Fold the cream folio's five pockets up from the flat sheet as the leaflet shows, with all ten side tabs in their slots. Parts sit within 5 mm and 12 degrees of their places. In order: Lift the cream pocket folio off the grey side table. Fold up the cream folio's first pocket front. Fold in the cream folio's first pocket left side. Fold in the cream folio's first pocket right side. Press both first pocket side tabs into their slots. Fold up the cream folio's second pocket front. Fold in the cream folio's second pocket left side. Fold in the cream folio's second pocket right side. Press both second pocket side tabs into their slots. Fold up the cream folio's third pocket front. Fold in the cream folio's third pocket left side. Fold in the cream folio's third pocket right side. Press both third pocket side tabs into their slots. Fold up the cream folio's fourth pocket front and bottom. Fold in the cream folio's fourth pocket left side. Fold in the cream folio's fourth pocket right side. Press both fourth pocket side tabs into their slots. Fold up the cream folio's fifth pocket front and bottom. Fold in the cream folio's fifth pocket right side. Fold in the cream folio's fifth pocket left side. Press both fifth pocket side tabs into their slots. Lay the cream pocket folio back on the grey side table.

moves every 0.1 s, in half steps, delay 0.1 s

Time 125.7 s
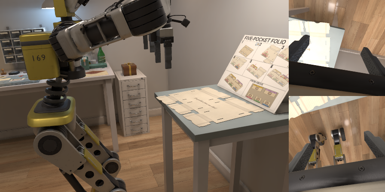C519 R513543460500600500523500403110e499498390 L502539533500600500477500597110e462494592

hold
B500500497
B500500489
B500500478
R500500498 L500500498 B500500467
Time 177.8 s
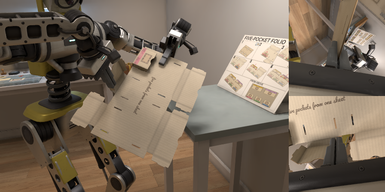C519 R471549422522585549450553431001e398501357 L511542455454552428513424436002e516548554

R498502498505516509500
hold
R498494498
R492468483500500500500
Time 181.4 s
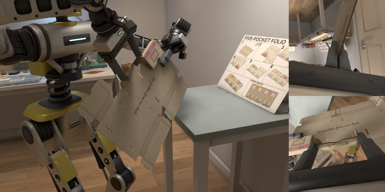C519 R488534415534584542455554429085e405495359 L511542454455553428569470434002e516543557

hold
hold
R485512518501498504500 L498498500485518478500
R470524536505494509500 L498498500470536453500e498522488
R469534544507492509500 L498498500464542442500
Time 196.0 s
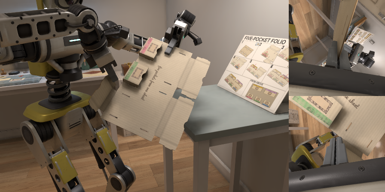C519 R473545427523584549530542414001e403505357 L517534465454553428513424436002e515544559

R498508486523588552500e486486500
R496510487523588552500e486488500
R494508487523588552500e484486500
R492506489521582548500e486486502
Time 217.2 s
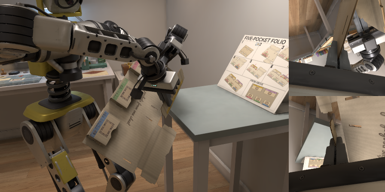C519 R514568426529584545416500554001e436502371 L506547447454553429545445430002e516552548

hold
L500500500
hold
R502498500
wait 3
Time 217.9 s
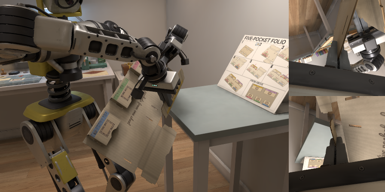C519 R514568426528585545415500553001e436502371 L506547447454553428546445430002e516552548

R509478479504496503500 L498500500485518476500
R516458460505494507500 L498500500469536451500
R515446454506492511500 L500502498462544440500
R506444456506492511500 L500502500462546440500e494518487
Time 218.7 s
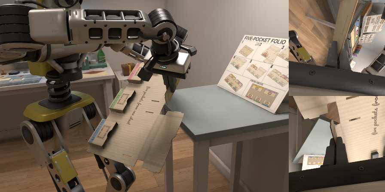C519 R515550412513584553411486544001e437502372 L506547447454552428464415461002e514557546

R462446484508492511500 L500500500463546438500
R455450491508492511500e483476493 L500500500462546440500
R449456501506492511500e475476490 L500500500462546440500
R450462507506492511519 L500500500464542442500
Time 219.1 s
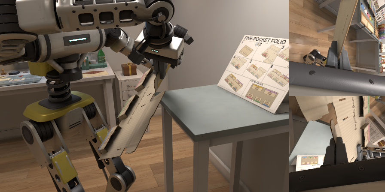C519 R507539409503582557411477539001e434498371 L506547447454552428423436502002e514559544

R467478505 L498500500477526464500
L498500500492510487500
L500500500500502498500
R500504502
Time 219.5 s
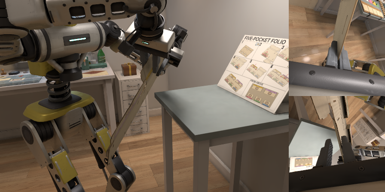C519 R501535410499581559411472536020e430495369 L506547447454552428413456523002e513560543

R497512510 L500500500500502498500
R495522518 L500500500496504497500
R495528523 L500500500497504495500
R495528523502498502500 L500500500497504495500
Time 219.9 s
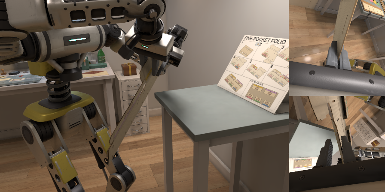C519 R500538413499581559411472536020e430496369 L506547447454553429413457525002e513560542

R495522518
R498514512 L500498500496502497500
R499506506
R500502502500500500480
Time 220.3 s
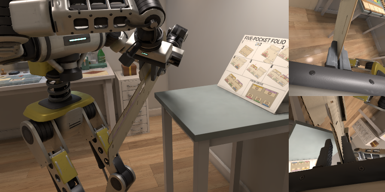C519 R499542416497580560411471535020e430498368 L506547447455553428412460526002e513560542

hold
hold
hold
R504502499498502498500 L498500500501498504500
R521512495497504495500 L498500500515484524500e500502498
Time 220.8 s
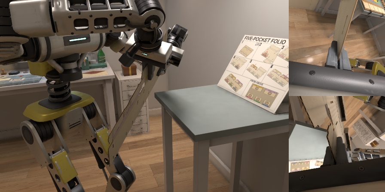C519 R499542416497580560411471534001e431498368 L506547447455553428412460526002e513560542

R539524494495506491500 L498500500528468546500
R547536497494508489500 L500500500534458558500
R546540503494508487500 L500500500536458560500
R539544508494508487500e515508508 L500498500536458560500
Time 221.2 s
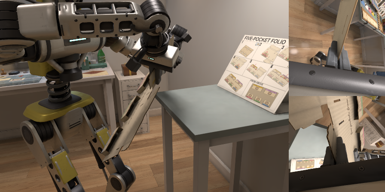C519 R506547415503582557411477538001e433500370 L506547447455553428424435500002e514559543

R534548515494508487500 L500498500535458562500
R525548520494508489500 L498498500535456562500
R519546523494508489500 L498498498534460558500
R510530516 L500500498521476535500
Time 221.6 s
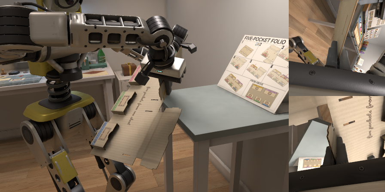C519 R513556418513584553411486544001e436503371 L506547447454553428464415460002e515556546

hold
L498500500500500502500
hold
hold
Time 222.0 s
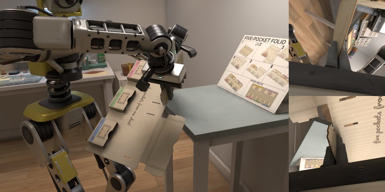C519 R514560420517584552412489546001e437504371 L506547447455553428482416449002e515555546

R494478489501498504500 L500500500483520475500e495512491
R485456478505494509500 L500500500467538451500
R475446478506492511500 L498498500459546437500
R470452484507492509500 L500500500462544440500
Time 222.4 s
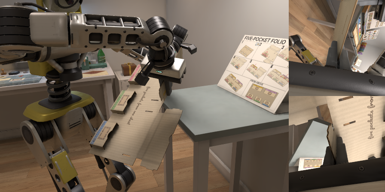C519 R512554417511584554411484544001e436502371 L506547447454553428455417467002e514557545

R479470491505496507500 L500498500475528462500
R492490497502498502539
L500500500498502500500
hold
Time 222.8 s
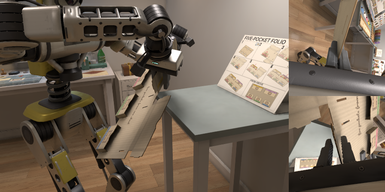C519 R509549416507583556411480540034e434501370 L506547447454553428433426488002e514558544

hold
R501496496
R499470480 L500500500503496505500
R498442459500502498500 L500500500507492509500
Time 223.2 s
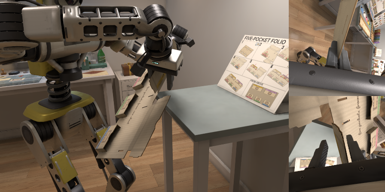C519 R509548415507583556411480540040e434501370 L506547447454552428434426488002e514558544

R500428447e488466502 L500498500506492511500
R508430457498502498500e501468510 L500498500506492511500
R531436507e526472530 L500500500506492511500
R552442560498500498497e551474552 L500500500506492511500
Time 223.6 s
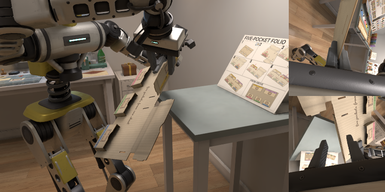C519 R510534406509583555411482542040e433495371 L506547447454553428441422480002e514558544

R562444590498500498497e563470570 L500500502506492511500
R561448594498502498500e562478574 L502500500506492511500
R553470591e557498567 L500500500505494509500
R546498586500502498500e548512558 L500500500505494509500
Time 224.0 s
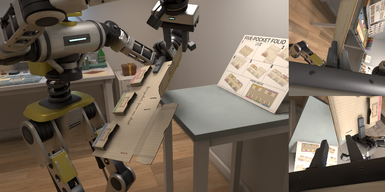C519 R522522424510583554411483543037e445490384 L506547447454553428448419473002e514557544

R531522563
R515532539
R504524515
R499510504500500500462
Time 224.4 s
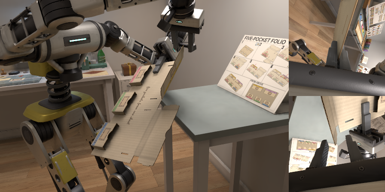C519 R528527436511583554411484543037e452492392 L506547447454553429452418470002e515557545

R500500500
hold
hold
R500500500499494496500
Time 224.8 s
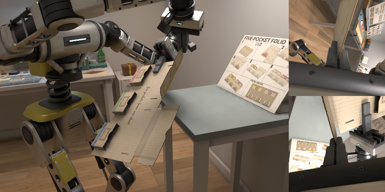C519 R528527436511583554411483543001e452493392 L506547447454553428451418470002e515557545

R494500501495468479500
R488498502492440458500
R486500502491424450500
R484500500489420448500e494508483
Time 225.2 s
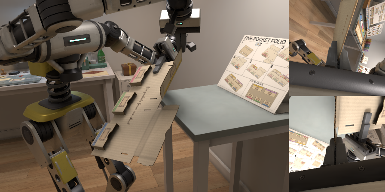C519 R526527436512583554401504515001e451494390 L506547447454553429451418470002e515558545

R486504498489420448500e490508482 L500500500
R484504496489420448500
R487506492489420450500
R489506492489420450500
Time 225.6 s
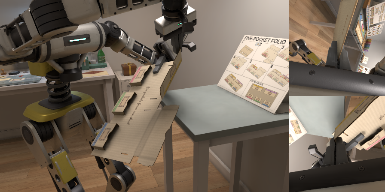C519 R523528436511583554418538458001e449497386 L506547447454553429451418470002e515557544

R491508491491422450500
R492508489491420448500e496516487
R494508487489420448500
R498508488489426452500
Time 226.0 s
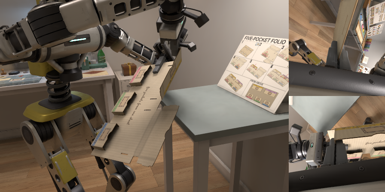C519 R521529434511583555473555421001e449501383 L506547447454553429451418470002e515557544

R499506492492454469500
R500502498497482490500
hold
hold
